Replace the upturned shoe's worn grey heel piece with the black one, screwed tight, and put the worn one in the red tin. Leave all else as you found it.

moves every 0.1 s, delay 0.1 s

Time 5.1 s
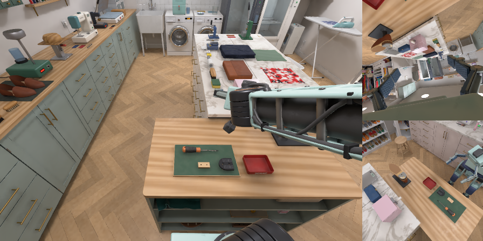C543 R555579368530550581406502534138e550501236

B501515501
B501513501
B501510501
B500507501
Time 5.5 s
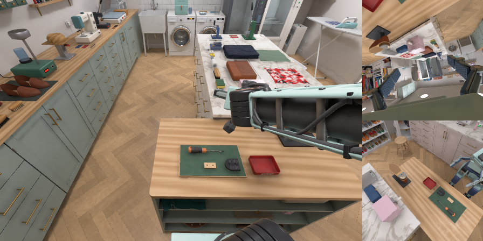C543 R555579368530550581406502534138e549501236

B500504500
B500502500
hold
hold
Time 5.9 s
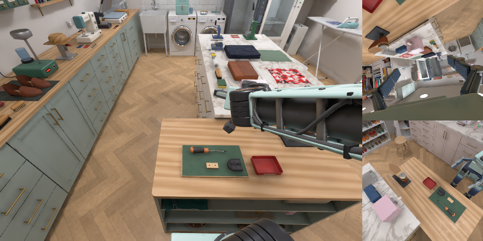C543 R555579368530550581406502534138e549501236

hold
R497499502
R491500505500501500500
R480511511498505501500
R473522516497507501500
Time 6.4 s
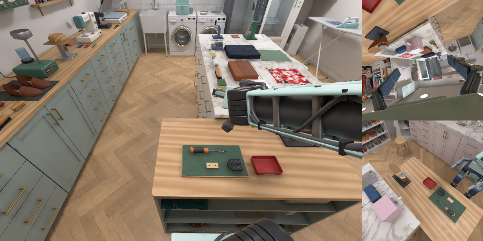C543 R553579369531550581406502534138e549501238

R480519512498505501500
Re500499512
hold
R498504501499502500491
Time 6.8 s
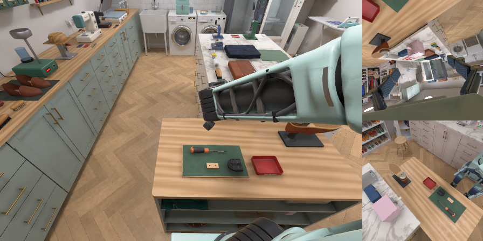C543 R546586373536552577409502541138e544498251

R487519509496510501500
R478531514495517502482
R476537514495520501500
R478538512496520500473e450514561
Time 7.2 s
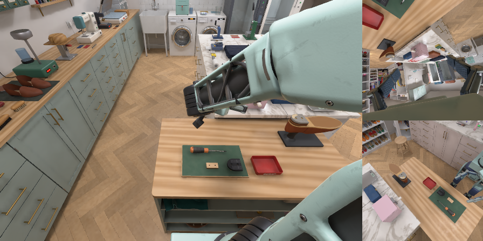C543 R541593376545556569416503553138e535498265

R480538510498520499500
R481538510499520497466
R482540509499520496500
R484541509500519496479
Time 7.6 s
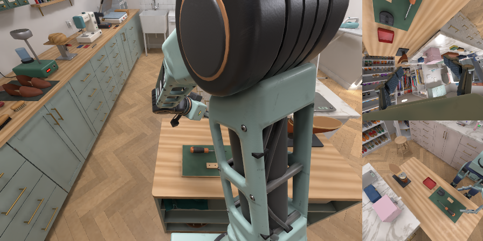C543 R532610381566557549437507577115e512507291

R486540507502518495500
R487541507503518493489
R488540506503517492500
R490540505504517491488
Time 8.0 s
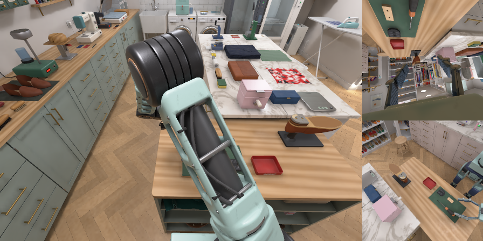C543 R525628384582550528463509592088e494528311

R491539505505515490500
R492540505505514490490
R494540504506513489500
R496540503505510490500
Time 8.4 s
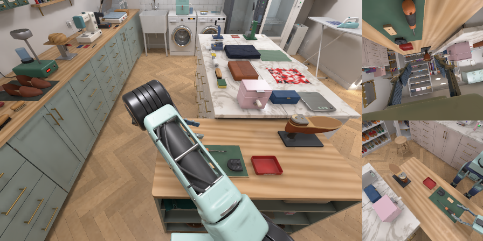C543 R521645386593536508489507599071e483557324

R497544501504507492500
R498542501503505494500
R499532502502502497500
R500522501
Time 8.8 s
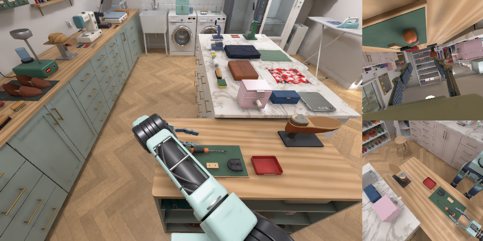C543 R520663386597523497502501600070e481588330

R500512500
R499506500
R499502501
hold
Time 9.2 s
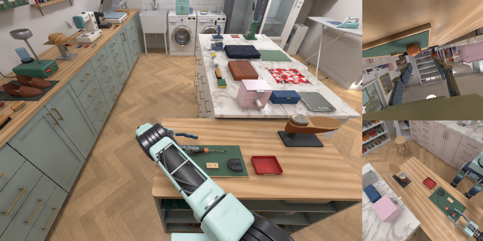C543 R519670386597522497503500600070e482596330

hold
hold
hold
R501496499
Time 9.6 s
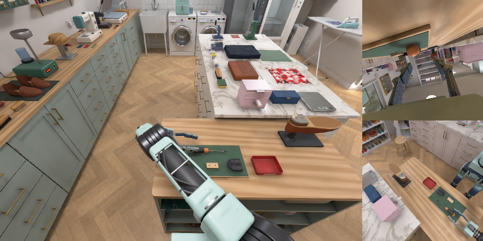C543 R519670387597523498502500600070e482596330

R504492498
R513491494500499500500
R521493490500498500500
R516502492
